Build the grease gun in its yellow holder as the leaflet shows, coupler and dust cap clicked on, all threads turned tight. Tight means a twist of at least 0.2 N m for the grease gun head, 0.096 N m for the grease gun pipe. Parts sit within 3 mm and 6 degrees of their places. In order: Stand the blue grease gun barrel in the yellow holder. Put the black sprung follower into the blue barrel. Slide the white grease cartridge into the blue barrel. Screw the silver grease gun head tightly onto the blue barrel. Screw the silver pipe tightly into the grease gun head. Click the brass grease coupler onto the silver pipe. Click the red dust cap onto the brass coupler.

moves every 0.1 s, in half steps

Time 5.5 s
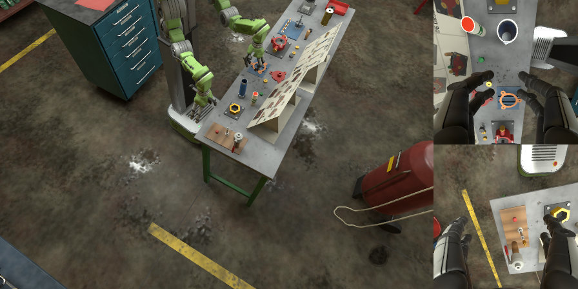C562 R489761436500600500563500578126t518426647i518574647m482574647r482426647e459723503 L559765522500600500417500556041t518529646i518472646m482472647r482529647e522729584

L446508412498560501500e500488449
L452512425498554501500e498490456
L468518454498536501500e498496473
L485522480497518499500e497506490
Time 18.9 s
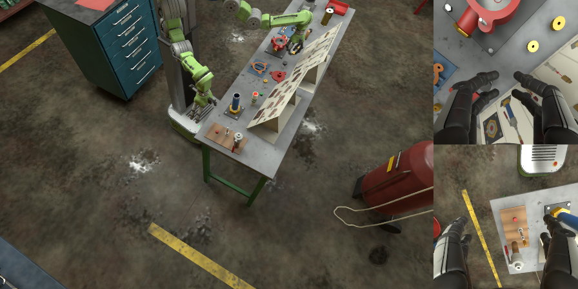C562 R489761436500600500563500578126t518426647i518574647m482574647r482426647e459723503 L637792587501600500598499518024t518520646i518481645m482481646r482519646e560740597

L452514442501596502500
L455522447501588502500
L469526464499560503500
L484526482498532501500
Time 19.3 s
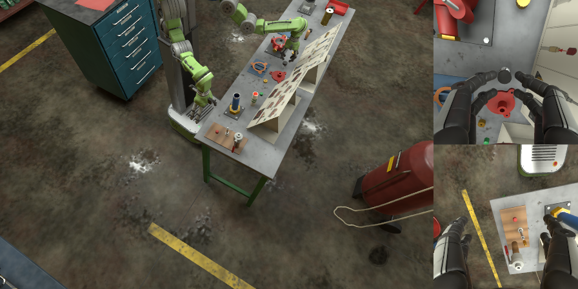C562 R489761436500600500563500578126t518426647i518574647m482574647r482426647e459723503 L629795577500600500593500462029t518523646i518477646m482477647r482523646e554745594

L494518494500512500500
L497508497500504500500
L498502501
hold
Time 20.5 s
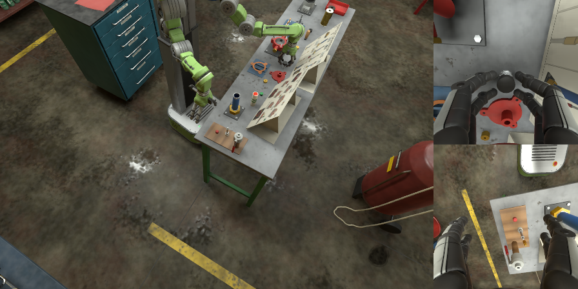C562 R489761436500600500563500578126t518426647i518574647m482574647r482426647e459723503 L627805576500600499588500453030t518523646i518477646m482477647r482523646e552748594

hold
hold
hold
L498500501503500501500t500496500i500505500m500505500r500495500
L498502501
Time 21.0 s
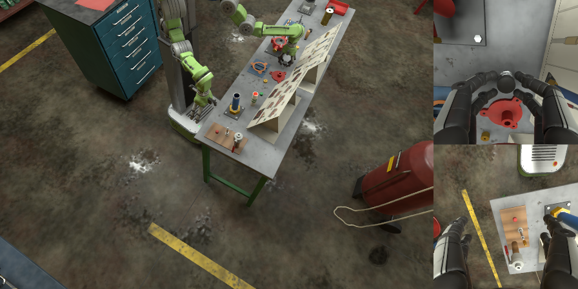C562 R489761436500600500563500578126t518426647i518574647m482574647r482426647e459723503 L627806576500600500588500453026t518521646i518479647m482479647r482521647e552748594

Lt500496500m500505500
Lt500496500i500505500m500505500r500495500
Lt500496500i500505500m500505500r500495500
Lt500496500i500505500m500505500r500495500
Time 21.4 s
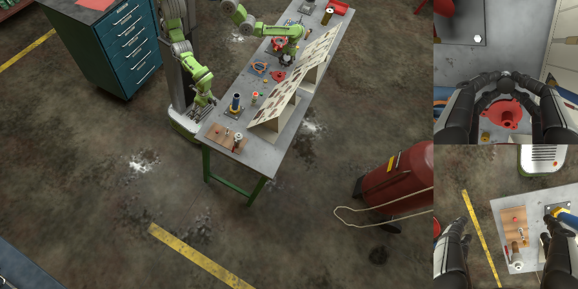C562 R489761436500600500563500578126t518426647i518574647m482574647r482426647e459723503 L627806576500600500588501453015t518516646i518485647m482485647r482515647e553747594

Lt500496500i500505500m500505500r500495500
Lt500495500i500505500m500506500r500495500
L498496501t500498499i500504498m500504498r500496498
L498488501t500495498i500509496m500509496r500491496
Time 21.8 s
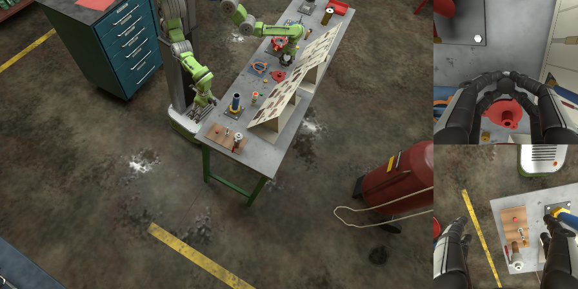C562 R489761436500600500563500578126t518426647i518574647m482574647r482426647e459723503 L627805576499600500588501453011t518514647i518487647m482487647r482513647e552747594

L495468497t500491496i500514493m500514493r500486493
L488446489t500491496
L471428469
L455422452
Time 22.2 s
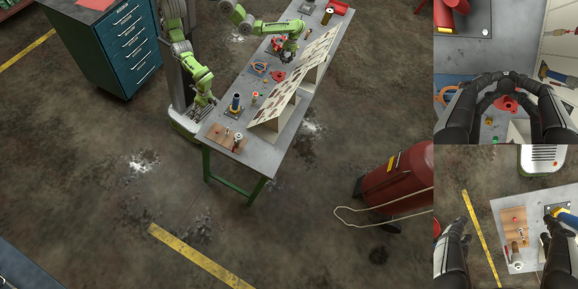C562 R489761436500600500563500578126t518426647i518574647m482574647r482426647e459723503 L624794572500600500588500453007t519512646i518489645m482490645r482512646e551746593

L442428439
L435438431
L431448426
L428456422
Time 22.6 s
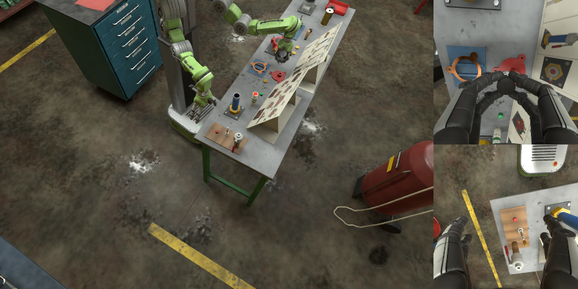C562 R489761436500600500563500578126t518426647i518574647m482574647r482426647e459723503 L610781557501600501588499453007t519512645i518489645m482490645r482512646e544743589

L426462421
L425464419
L425468419
L425470417
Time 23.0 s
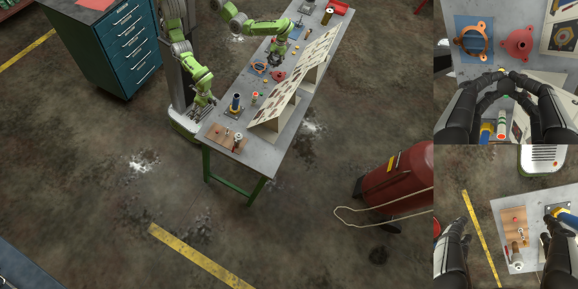C562 R489761436500600500563500578126t518426647i518574647m482574647r482426647e459723503 L595774540501600501588500453007t519512645i518489645m482490645r482512646e537738585

L423474418
L423476418
L425476417
L425476419
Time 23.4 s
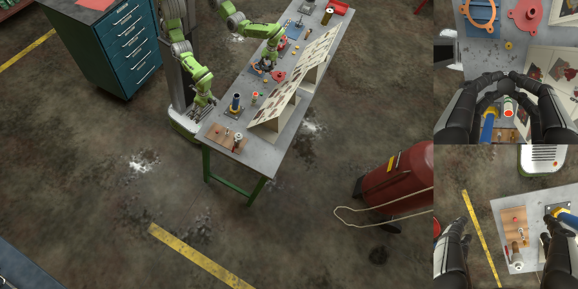C562 R489761436500600500563500578126t518426647i518574647m482574647r482426647e459723503 L581770525500600501588500453007t519512645i518489645m482490645r482512646e533733579

L423478420
L423480420
L425480419
L425482417
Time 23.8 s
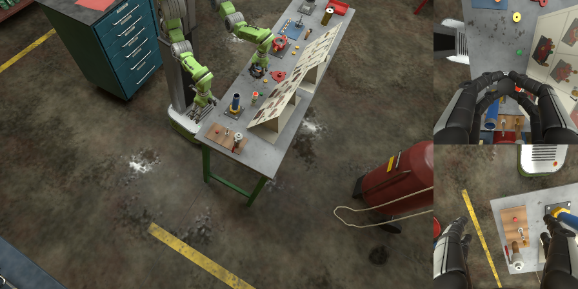C562 R489761436500600500563500578126t518426647i518574647m482574647r482426647e459723503 L563765505500600501588500453007t519512645i518489645m482490645r482512646e529727571

L425482417
L425484419
L423484420
L426486421
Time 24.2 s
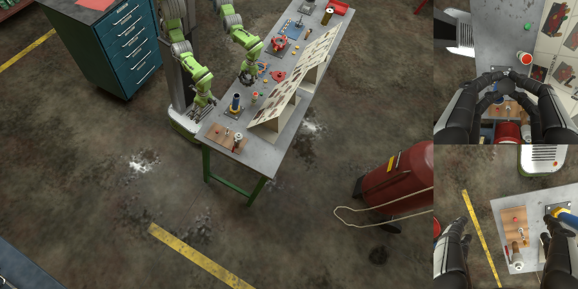C562 R489761436500600500563500578126t518426647i518574647m482574647r482426647e459723503 L547762488500600501588501453007t519512645i518489645m482490645r482512646e526722559

L430488426
L438494434
L459504457
L481514481t499493497i501512495m501511496r501487495
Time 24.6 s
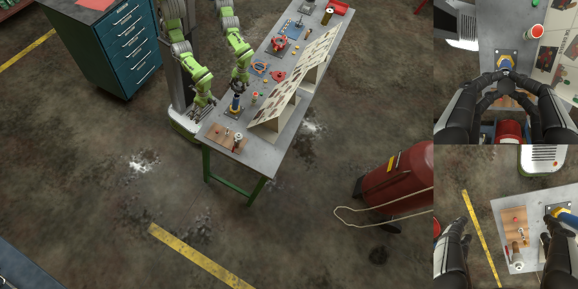C562 R489762436500600500563500578126t518426647i518574647m482574647r482426647e459723503 L536762475500600501588501453007t519512645i518489645m482490645r482512646e522717549

L495514497
L501508502
Le499472509
L501500502497500499500i501512495m501511495r501487494
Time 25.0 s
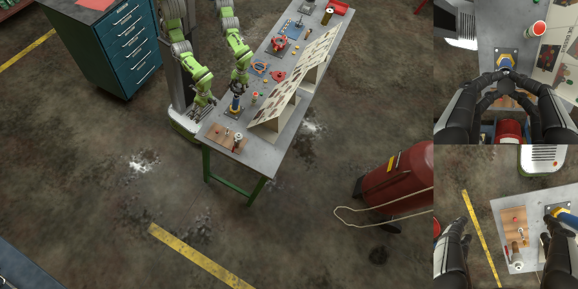C562 R489761436500600500563500578126t518426647i518574647m482574647r482426647e459723503 L536764475500600500588500453007t519512645i518489645m482489646r482512646e522718549

L499498503
Li501512495m501511495r501487494e501476502
Li501512495m501511495r501487495
Li501512495m501511495r501488495e502476499
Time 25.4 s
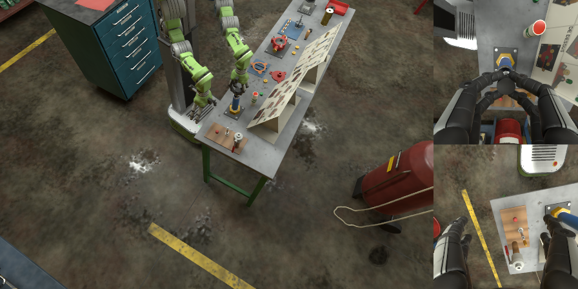C562 R489762436500600500563500578126t518426647i518574647m482574647r482426647e459723503 L536764475500600500588500453007t519512645i518489645m482490646r482512646e521717549

Li501512495m501511495r501488495e502480499
Li501512495m501511495r501487494
Li501512495m501511495r501487494
Li501512495m501511495r501487494
L499498504i501512496m501511496r501487495
L500498506i502512496m502511496r501488495
Li502512495m502511495r502488494e503480501
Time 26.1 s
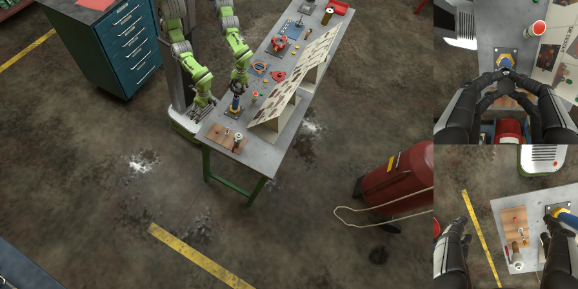C562 R489762436500600500563500578126t518426647i518574647m482574647r482426647e459723503 L536764475500600500588500453007t519512645i518489646m482489646r482512646e521718550

Li502512495m502511495r502487495e502482499
Li502512495m502511495r502487495
Li502512495m502511495r502488495
L499502504i502512495m502511496r502487495
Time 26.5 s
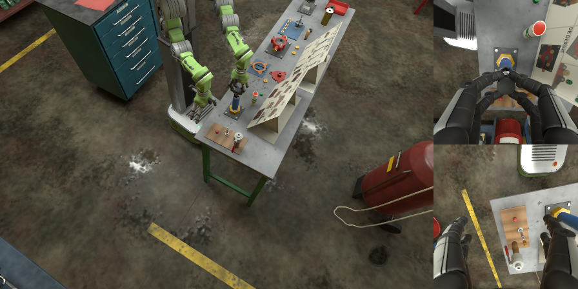C562 R489762436500600500563500578126t518426647i518574647m482574647r482426647e459723503 L536764475500600500588500453007t519512645i518489646m482490646r482512646e521715550

L499504504501500502500i502512494m502511495r502487494
L497508505i502512494m502511495r502487494
L499512504500500500500i502512495m502511495r502487495
L499518504i502512495m502511495r502487494
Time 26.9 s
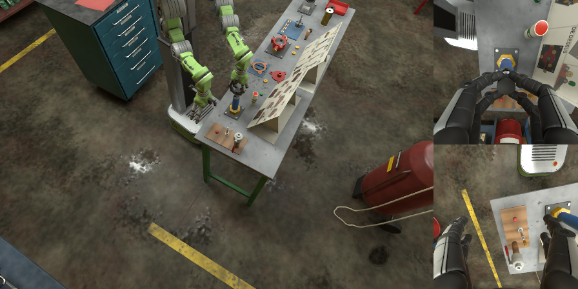C562 R489762436500600500563500578126t518426647i518574647m482574647r482426647e459723503 L536766475500600500588501453007t519512645i518489645m482490646r482512646e521716550

L499524504i502512495m502511495r502487494
L499526504i502512495m502511495r502487494
L499522503i502512495m502511495r502487494
L501514502i502512495m502511495r502488494
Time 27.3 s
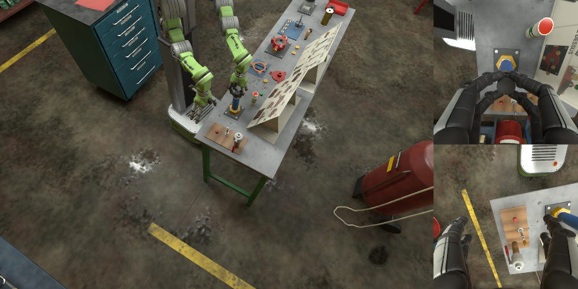C562 R489761436500600500563500578126t518426647i518574647m482574647r482426647e459723503 L536771476500600501588501453007t519512645i518489646m482490646r482512646e521719551

L499506503i502512495m502511495r502488494
L499502504i502512495m502511496r502488495
Li502512495m502511496r502488495
Li502512495m502510496r502487495
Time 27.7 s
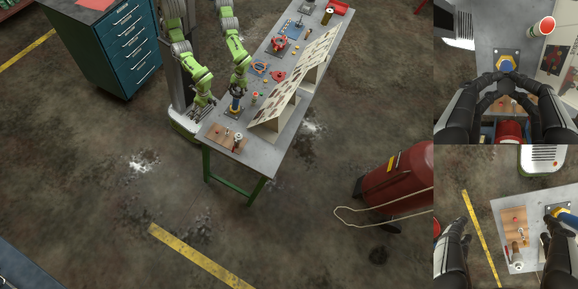C562 R489761436500600500563500578126t518426647i518574647m482574647r482426647e459723503 L536772475500600500588500453007t519512645i518489646m482490646r482512645e521720551

Li502512495m502511496r502487495
Li502512495m502510496r502487495
Li502512495m502510495r502487494
Li502512495m502511495r502487494
Lt499496499i501506498m501505498r501493498
L501498502t500501500i500501500m500500501r500500501
Li500499500m500499500r500501500
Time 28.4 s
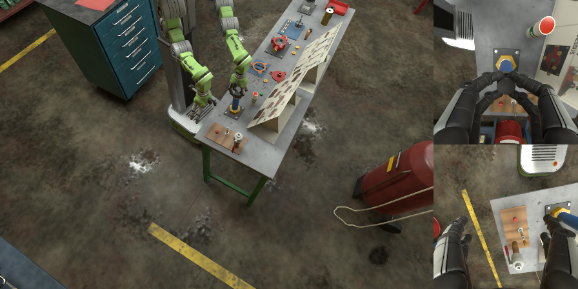C562 R489761436500600500563500578126t518426647i518574647m482574647r482426647e459723503 L536772475500600500588500453009t519513646i518488646m482489646r482513646e521720551

Lt500501500i500498500m500499500r500502500
L499498504t500502500i500498500m500498500
Lt500503500i500497500m500497500r500503500
Lt500507500i500493500m500491500r500507500
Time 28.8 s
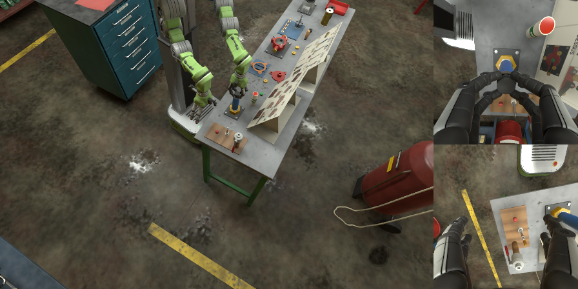C562 R489762436500600500563500578126t518426647i518574647m482574647r482426647e459723503 L536772476500600500588500453015t519516646i518485646m482486646r482515646e521720551

Lt499508500i500492500m500490500r500508500
Lt499505500i500494500m500493500r500506500
Lt500501500i500498500m500497500r500502500
hold
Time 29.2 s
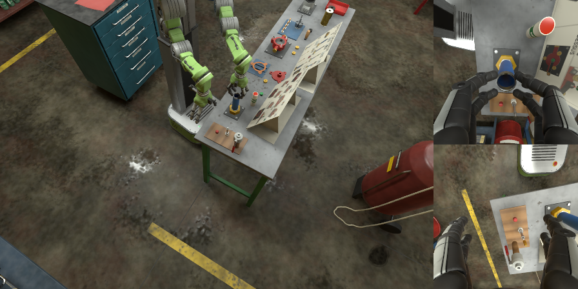C562 R489761436500600500563500578126t518426647i518574647m482574647r482426647e459723503 L536772476500600500588500453026t519521646i518479646m482478646r482521646e521720551

Lm500501500
hold
L504488505t500503501i500497501m500498501r500502501
L511468509
L533464517i500498500m500498500
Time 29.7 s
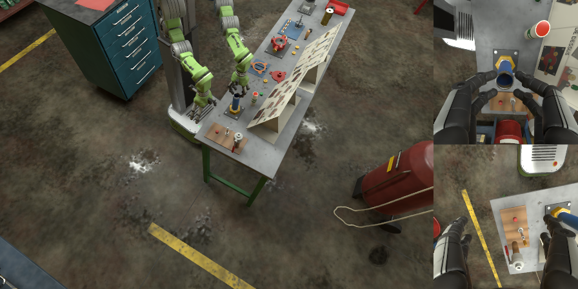C562 R489762436500600500563500578126t518426647i518574647m482574647r482426647e459723503 L537768476500600500588500453031t519523647i518477647m482477647r482523647e522718551

L561484531i500499500r500501500
L581510541
L590528544
L590544542
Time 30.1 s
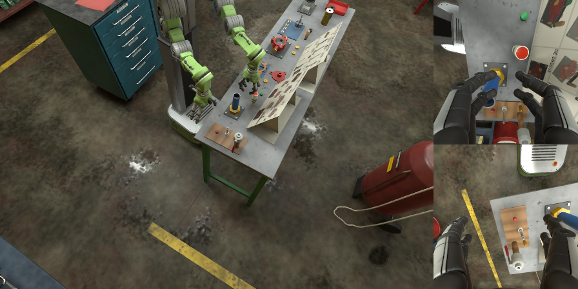C562 R489761436500600500563500578126t518426647i518574647m482574647r482426647e459723503 L555771484499600500588501453031t519524647i518477647m482477646r482523647e528720555

L585550540
L563548532
L534538520
L511524509
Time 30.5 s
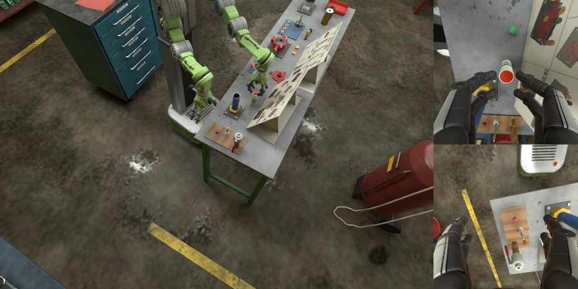C562 R489761436500600500563500578126t518426647i518574647m482574647r482426647e459723503 L566781489499600500588501453031t519524647i518477647m482477646r482523647e533725558

L504514505
hold
hold
hold
hold
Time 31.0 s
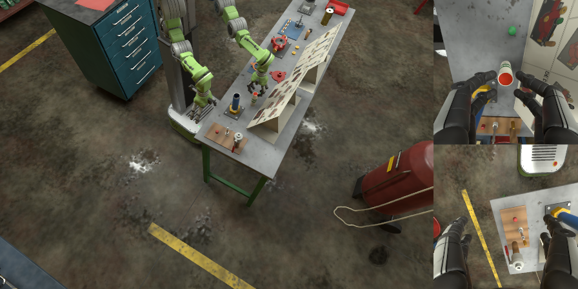C562 R489762436500600500563500578126t518426647i518574647m482574647r482426647e459723503 L566782489500600500588500453031t519524647i518477647m482477646r482523647e533726558

L499518503
L499534503
L499532503
L499518503497500499500
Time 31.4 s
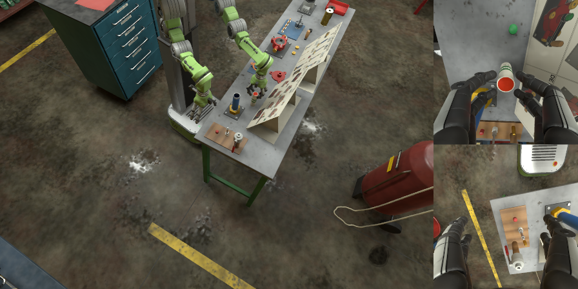C562 R489761436500600500563500578126t518426647i518574647m482574647r482426647e459723503 L566787489500600500588500453031t519524647i518477647m482477646r482523647e533728558

L499510503
hold
hold
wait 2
L501500502t500494500i500505500m500504500r500495500
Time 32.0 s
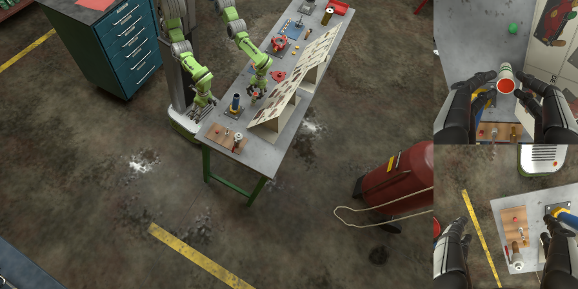C562 R489761436500600500563500578126t518426647i518574647m482574647r482426647e459723503 L566789489500600500588500453031t519524647i518477647m482477646r482523647e532729559

L501502502
Lt500494500i500505500m500504500r500495500
Lt500494500i500505500m500504500r500495500
Lt500494500i500505500m500504500r500495500
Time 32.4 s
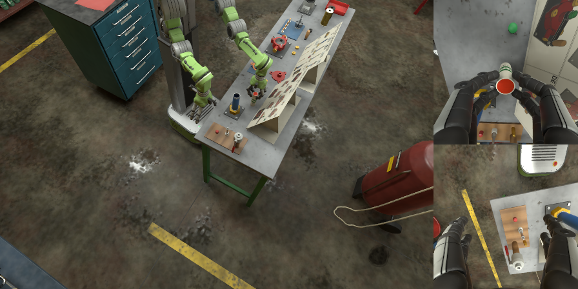C562 R489761436500600500563500578126t518426647i518574647m482574647r482426647e459723503 L566789489500600500588500453019t519517647i518482647m482481646r482518647e532730559

Lt500494500i500505500m500504501r500495500
Lt500494500i500506500m500504501r500494500
Lt500494500i500506500m500505500r500494500
L499496503t500497498i500504498m500504498r500496498
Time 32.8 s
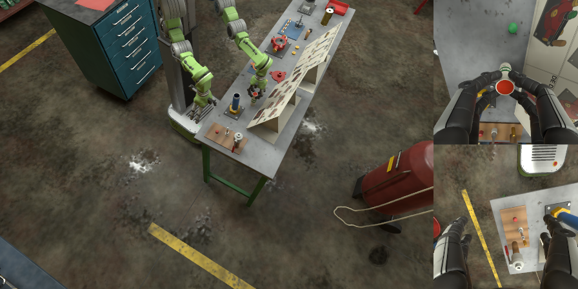C562 R489761436500600500563500578126t518426647i518574647m482574647r482426647e459723503 L566789489500600500588500453008t519511648i518486648m482484648r482513647e532730559

L499488503t499493496i500511495m500512495r500489495
L499464503t499488494i500518491m500519491r500482491
L497438503t499491496i500514494m500514494r500486494
L492414501t500491496m500514494r500486494
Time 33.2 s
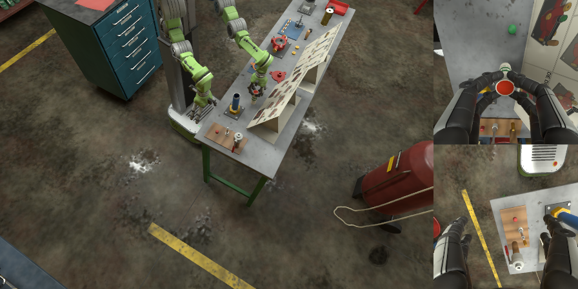C562 R489762436500600500563500578126t518426647i518574647m482574647r482426647e459723503 L566782489500600499588499453004t519508646i518489646m482487646r482512646e532727559

L487398498t500490495i500515493m500516493r500484493
L479392492t499489494i500517492m500518492r500482491
L468396487503500501500t499490495i500517492
L453402479m500518492
